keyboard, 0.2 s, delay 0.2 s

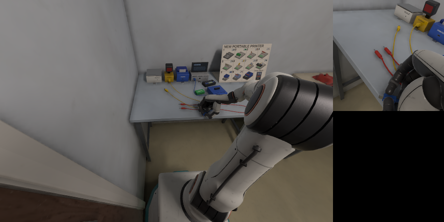R 245 558 480, -28 94 -20, -56 1 83, 0, tips 23 52 154, 27 78 157, 9 61 98, -14 57 87, -30 57 79. Base. Camera 562, 0 73 68, 100 0 0

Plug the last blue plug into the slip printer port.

> a3 r14 w3 e2 middle 0 0 -3 ring 0 0 -2 little 0 1 -2
